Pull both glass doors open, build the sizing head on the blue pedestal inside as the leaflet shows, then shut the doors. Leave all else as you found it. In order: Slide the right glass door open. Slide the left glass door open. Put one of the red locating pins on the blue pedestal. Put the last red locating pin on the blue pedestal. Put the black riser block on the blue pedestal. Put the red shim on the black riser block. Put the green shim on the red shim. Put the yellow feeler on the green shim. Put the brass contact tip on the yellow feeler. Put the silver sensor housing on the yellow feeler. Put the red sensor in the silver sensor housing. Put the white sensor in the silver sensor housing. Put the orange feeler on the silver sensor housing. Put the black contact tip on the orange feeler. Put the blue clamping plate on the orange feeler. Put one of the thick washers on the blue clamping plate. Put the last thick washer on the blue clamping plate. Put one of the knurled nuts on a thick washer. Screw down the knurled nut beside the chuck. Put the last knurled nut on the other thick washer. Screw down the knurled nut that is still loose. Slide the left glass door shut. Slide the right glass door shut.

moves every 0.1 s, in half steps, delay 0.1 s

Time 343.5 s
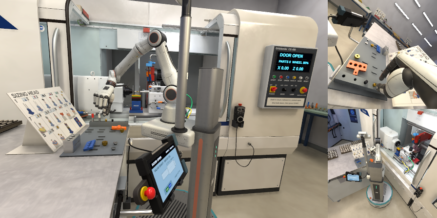C512 R406567509492599491488491401002t521549677i523583678m509562605r486557594l470556584e489447517

hold
hold
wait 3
R504500503
hold
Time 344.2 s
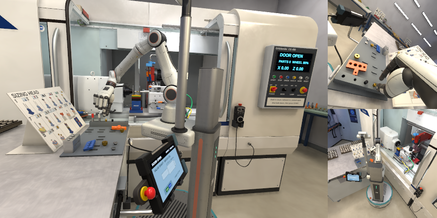C512 R406568509492599491487490401002t521549677i523583678m509562605r486557594l470556584e489447517

hold
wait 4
R503502501t500496500i499504500
R502508499
R502518499502500499500t500497500
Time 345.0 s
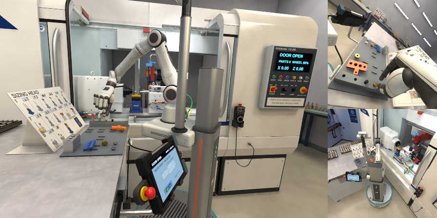C512 R406568509492599491487490401003t521548677i522584678m509562605r486557594l470556584e488447517

R502528499
R502528499
R502524499500500500500
R502516499
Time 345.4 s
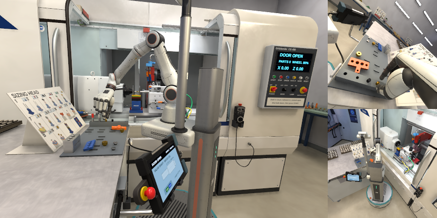C512 R407573509493599492487491401007t521546677i522587678m509562605r486557594l470556584e485448518

R503510501
R503504501
hold
hold
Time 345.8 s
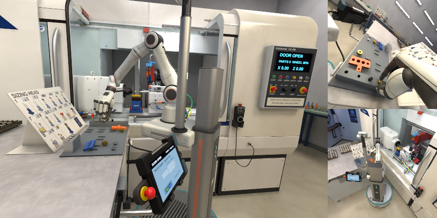C512 R406576509493599492487491401007t521546677i522587678m509562605r486557594l470556584e484449518

Rt500504500i500496500
Rt500506500i501494500
Rt500506500i501494500
Rt500506500i501494500
Rt500502499i500498499
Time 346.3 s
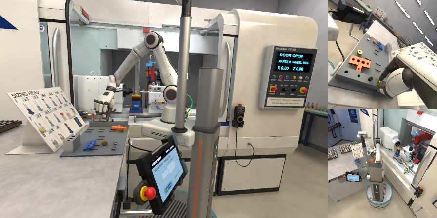C512 R406576509493599492487491401001t521549677i523582679m509562605r486557594l470556584e484449518

Rt501505498i501494498m500500499r500500499l500500499
Rt501510496i501490496m500500495r500500496l500500496
Rt502512496i502489496l501500496
Rm500500495r500500496l501501496
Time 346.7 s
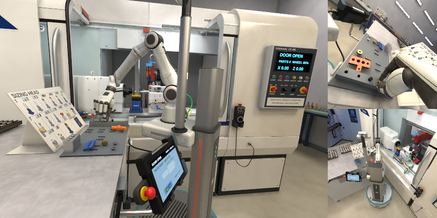C512 R406576509493599492487491401000t521550676i523580678m509562603r486557592l470556583e484449518

Rm500500496r500500496l501501496
Rt501511497m500500496r500501496
R503494501m500500496r500501496l500501497
R502488499m500500496r500501496l500501497
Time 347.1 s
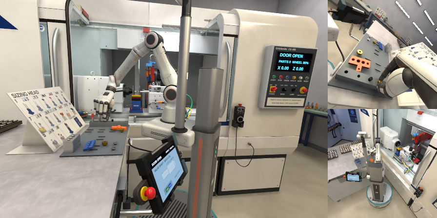C512 R406576509493599492487491401000t521551676i523580678m509562598r486557587l470557578e484449518

R502476499m500500496r500501496l500501497
R503468501m500500496r499501496l500501497
R503466501m500500496r499501497
R503470501
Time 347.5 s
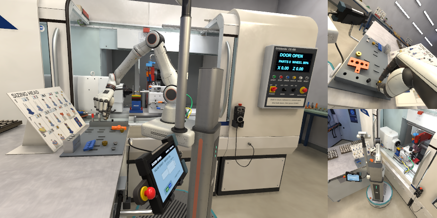C512 R406572509493599492487491401000t521551676i523580678m509563593r486558581l469559574e486448517

R500476500m500501498r500502499l500501499
R501480502
R503488501
hold
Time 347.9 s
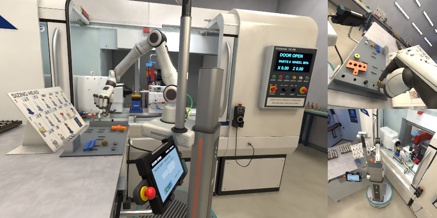C512 R406567509493599492487491401000t521551676i523580678m509564590r486560580l469560572e489446516

hold
hold
hold
R503480501
R502458504500502500500
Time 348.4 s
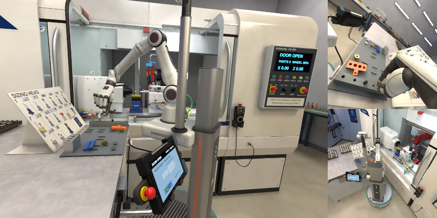C512 R406566509493599492487491401000t521551676i523580678m509564589r486560580l469560572e489446516

R499438525500508500500
R501430551500516500500
R511438586500524500500
R529452613500532500500
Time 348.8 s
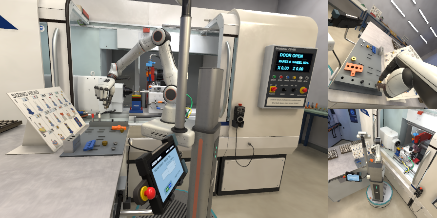C512 R406553516492599493479491403000t521551676i523580678m509564589r486560580l469560572e495444515

R542460624500534500500
R550460623499532498500
R554462618501532497500
R554462618504532498500
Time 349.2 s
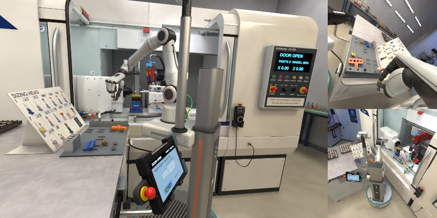C512 R413545539490599493459489410000t521551676i523580678m509564589r486560580l469560572e503443517

R553462621504532498500
R548464624503532496500
R540468625503530496500
R535468630504530498500
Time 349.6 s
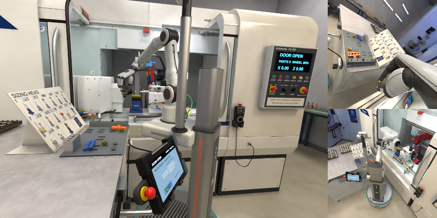C512 R425536569488599496436490424000t521551676i523580678m509564589r486560580l469560572e507442519

R529470631502532499500
R526472632502532499500
R520474635504532498500
R515476633504532498500
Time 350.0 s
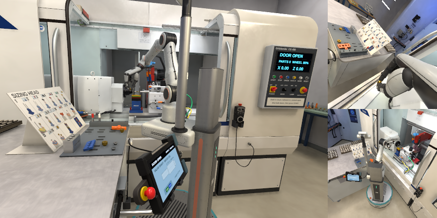C512 R430529597488599498420490441000t521551676i523580678m509564589r486560580l469560572e506445530

R510478632504532500500t502511497r499501499
R507480635504532500500
R503480632504532500500
R501480633504530500500
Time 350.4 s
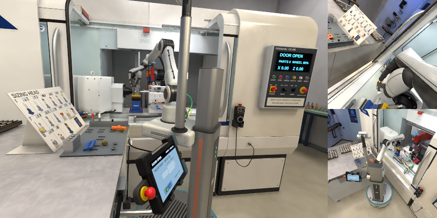C512 R432525626489599501408491461000t521551676i523580678m509564589r485561579l469560572e503452545

R501480633505530502500
R503486632505532502500
R502508615505528502500
R500534594505522502500
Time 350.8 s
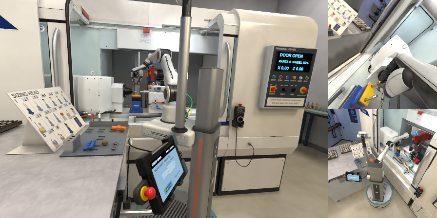C512 R432521655491600503402491483000t521551676i523580678m509564589r485561579l468560572e501465563

R502556557505514502500
R503562523
R499550503
R499534498504502500500
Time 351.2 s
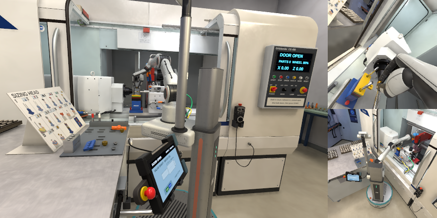C512 R432533666491599505401491490000t521551676i523580678m509564589r485561579l468560572e500474571

R499518498
R501504497
hold
hold
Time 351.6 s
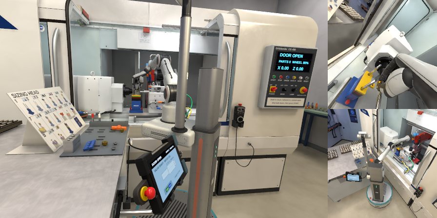C512 R432537666491599506401491491000t521551676i523580678m509564589r485561579l468560572e500473571

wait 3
R500498496
R499496494
R499496494
hold
hold
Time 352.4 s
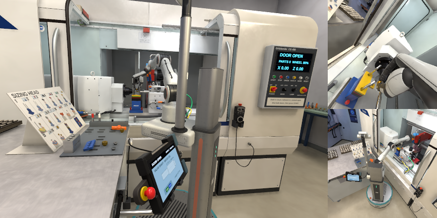C512 R432537665491599506401491491000t521551676i523580678m509564589r485561579l468560572e500473570

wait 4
R498504496499500498500
R496512493496500496500
R495518494496498496500
R498520496498498496500
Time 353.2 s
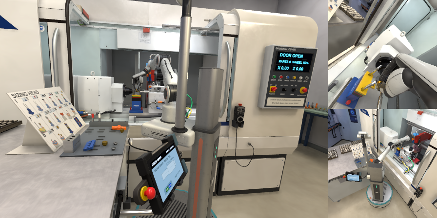C512 R431538665492600505401493491000t521551676i523580678m509564589r485561579l468560572e499474571

R501520497499500498500
R501520497
R502514499
R502508499
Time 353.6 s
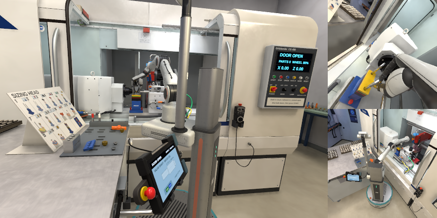C512 R431543665494600503401494491000t521551676i523580678m509564589r485561579l468560572e498475572

R501502497
R501500497
hold
hold
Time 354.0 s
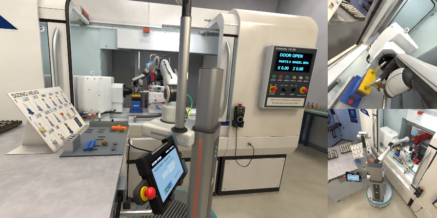C512 R431545665494600503401494491000t521551676i523580678m509564589r485561579l468560572e498476572

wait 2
R501500497
R501502497
R501502497
R500502496
hold
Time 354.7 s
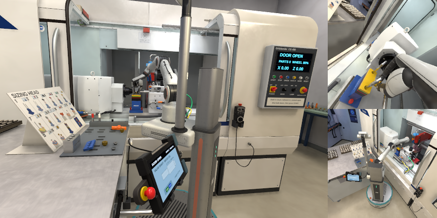C512 R431545665494600503401494491000t521551676i523580678m509564589r485561579l468560572e498476572

R501502497
R501504497
R501506497
R501498497
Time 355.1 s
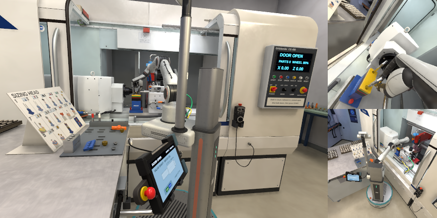C512 R431546665494600504401494491000t521551676i523580678m509564589r485561579l468560572e498476572

hold
hold
hold
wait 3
R501500497t503515495i502486495
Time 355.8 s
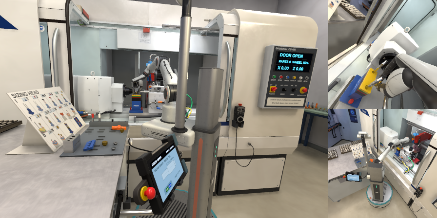C512 R431546665494600503401494491000t521551676i523580678m509564589r485561579l468560572e498476572

R501502497t503516495i502485495
R502504499
R500504500
hold
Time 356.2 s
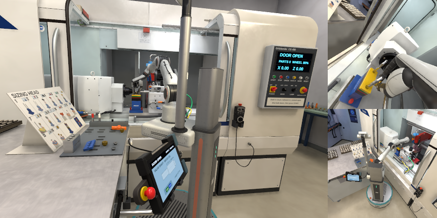C512 R431547665494600504401494491000t522551676i523580678m509564589r485561579l468560572e498476573

R502504499
hold
R501506497
hold
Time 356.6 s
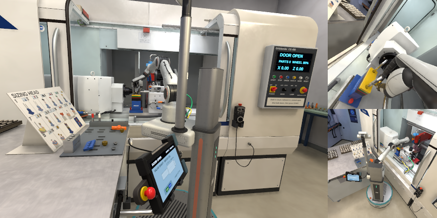C512 R431547666494600503401494491000t522551676i523580678m509564589r485561579l468560572e498477573

hold
R501504497
R501506497
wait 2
Rt502519494i503481493
R501510497t503522493i504478492
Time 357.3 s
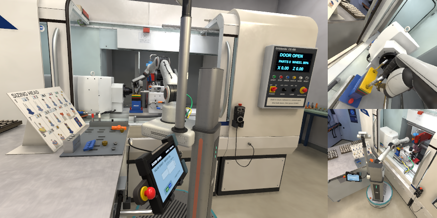C512 R431547665494600504401494491000t522551676i523580678m509564589r485561579l468560572e498477573

R501512497t503523492i504478491
R501512497
R501514497
hold
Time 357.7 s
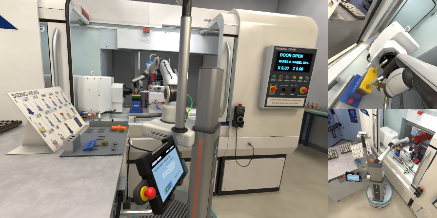C512 R431548666494600504401494491000t522552676i523579678m509564589r485561579l468560572e498477573

R503514496
R501516497
hold
R501512497
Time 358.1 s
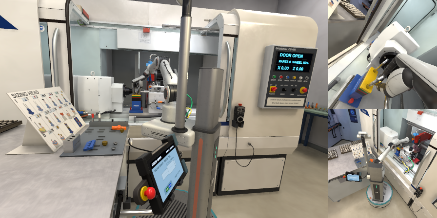C512 R431548665494600504401494491000t521552676i523579678m509564589r485561579l468560572e498477573

R503510496
R501512497
R501514497
hold
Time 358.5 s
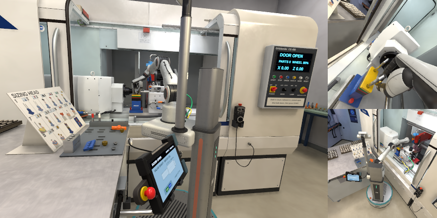C512 R431549666494600504401494491000t521552676i523579678m509564589r485561579l468560572e498477573

R501516497
hold
hold
R502508495t502516495i502484494
R503500492t501505499i501495499
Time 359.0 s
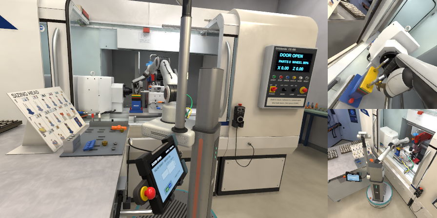C512 R431549666493600504401494491000t521552676i523579678m509564589r485561579l468560572e498477573

R501494493t500499500i500501500
R501484493t501499500
R503468492t501498500i500501500
R505452493t501498500i500502500
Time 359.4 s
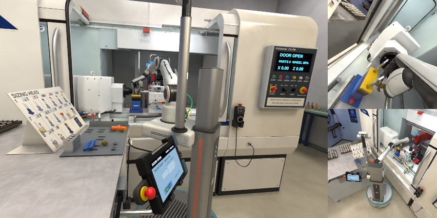C512 R431548665494600503401494491001t521550676i523581678m509564589r485561579l468560572e498476572

R506444495t500498500i499503500m500500501r500500501l500500501
R503442496i499504500m500501505r500499502l500500504
R499436498t500499500m500500507r500497509l501498505
R501428497m500498511r500498506l502496508
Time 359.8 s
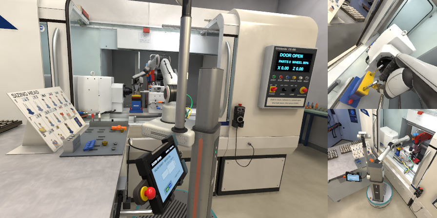C512 R432537664494600504401494491005t521548676i522584678m509564591r485560580l468560573e499474571

R501424497r501496506l501498505
R501430497m499501504r501498505
R501442497t500499500m499500503l500500502
R500452496m500500503r500500503l500500502
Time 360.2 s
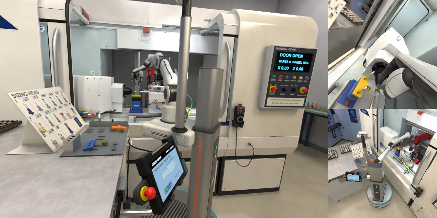C512 R432522665494600504401494491005t521547676i522586678m509562602r486556589l469557581e498476573

R500470496r500501502l500500502
Rm500500502r499501502l501500502
Rl501499501
Rl501499501
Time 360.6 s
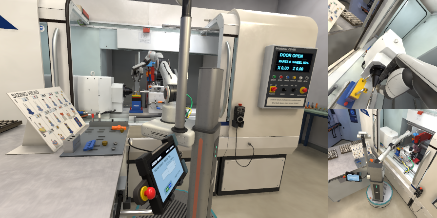C512 R432515665494600504401494491006t521546676i522586678m509562605r486557593l469557583e497480575

R501498493t500497500i499503500
R498498479500502500500t500492500i499509500
R496496460498506501500t500487500i499514500
R494494443498508501500t500484500i499517500
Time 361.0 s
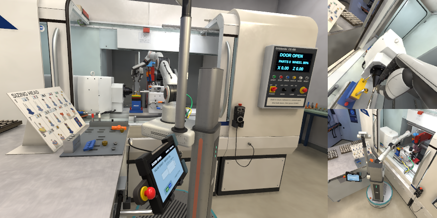C512 R432516663494600503401494491011t521543676i522589678m509562606r486557593l470556584e498476572

R490496427500510500500t500483500i500518500
R489498416499510498500t500482500i500517500
R488498403497512499500t500482500i500517500
R487498393496514500500t500482500i500516500
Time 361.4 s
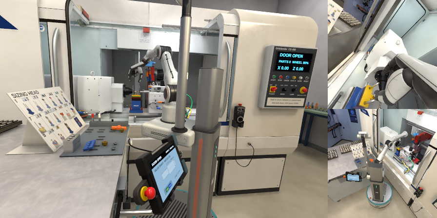C512 R429515649494600502400494499043t521522676i521612678m509562606r486557593l470556584e501459555

R485498380496516500500
R485498371495516498500
R485498367493516499500
R484500369494516501500i500501500
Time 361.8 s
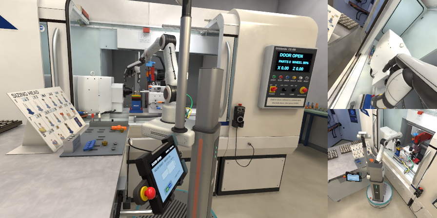C512 R426515624495600500401495511069t521505677i521627678m509562606r486557593l470556584e506445531

R484502369494518501500
R487502370493518499500
R486504368494516501500
R485506367494516501500
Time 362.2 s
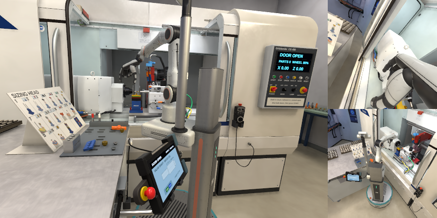C512 R423516595494600497403495525070t521504676i521628678m509562606r486557593l470556584e516440508

R487506370494518501500
R488508368494518501500
R488510372494516501500
R488512377494516501500
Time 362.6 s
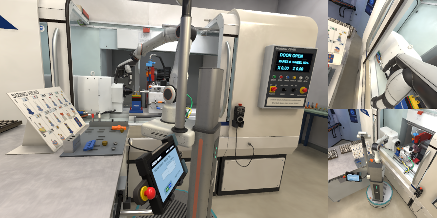C512 R420518567493600495408496538070t521504676i521628678m509562606r486557593l470556584e532442492

R490512385492516502500
R492514390492516502500
R491514393492514502500
R491514393493514504500
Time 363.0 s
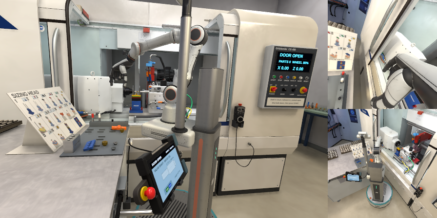C512 R417521540492599493413496550070t521504676i521628678m509562606r486557593l470556584e548446491

R491518393494516501500
R493520392494516501500
R492522394492514502500
R494524394492514502500
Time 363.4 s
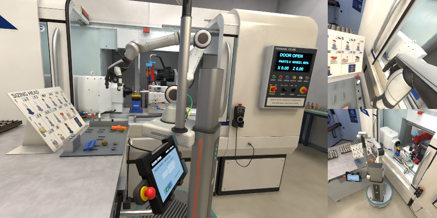C512 R416524517489599492420496560070t521504676i521628678m509562606r486557593l470556584e555448503

R492526390492516502500
R492526390492518502500
R491528384491520500500
R490532380491522500500
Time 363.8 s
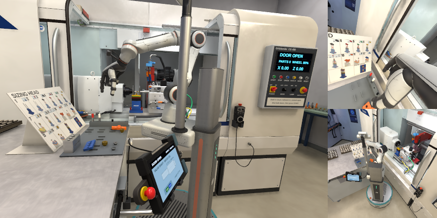C512 R414529493484598490429495570070t521504676i521628678m509562606r486557593l470556584e546445514

R487536375492524502500
R483538377492526502500
R480542378490530503500
R477546382489534505500
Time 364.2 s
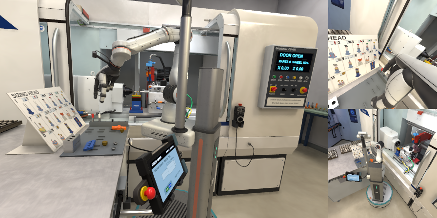C512 R411536466479597490443496582070t521504676i521628678m509562606r486557593l470556584e524441508

R475550392490538507500
R471556401490542507500
R472562411492540506500
R479570421494532505500
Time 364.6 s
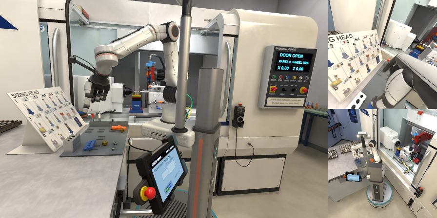C512 R405546442470595493469498595070t521504676i521628678m509562606r486557593l470556584e503444486

R488572435495520503500
R495568449494510501500
R501554466496504500500
R504542480
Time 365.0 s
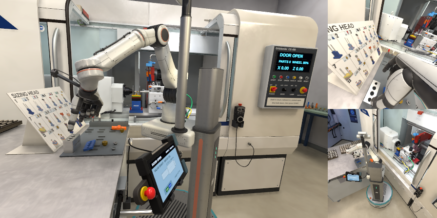C512 R402561426466594496486499599070t521504676i521628678m509562606r486557593l470556584e490453468

R502526490
R501512497
hold
hold
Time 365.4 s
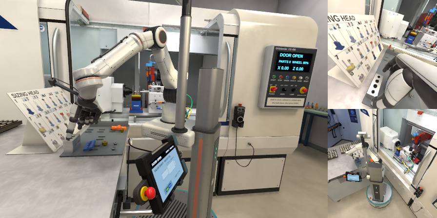C512 R402567423466594496486500599070t521504676i521628678m509562606r486557593l470556584e488456464

hold
hold
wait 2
R500500504
R501500506
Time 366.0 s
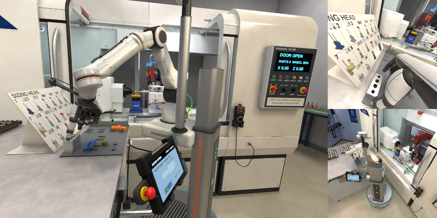C512 R402567423466594495486500599070t521504676i521628678m509562606r486557593l470556584e488456465

hold
hold
R501498502
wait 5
R494508501
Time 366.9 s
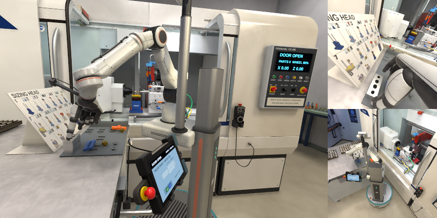C512 R402568424466594495486500599070t521504676i521628678m509562606r486557593l470556584e488456465

R487518500
R484530499
R487534500
R492528502
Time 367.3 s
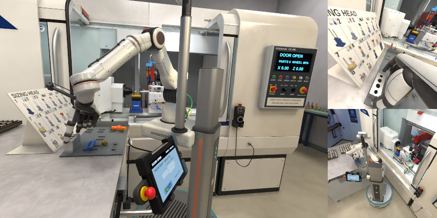C512 R399573423467594496486500599070t521504676i521628678m509562606r486557593l470556584e486458463

R498516501
hold
R501500502
hold
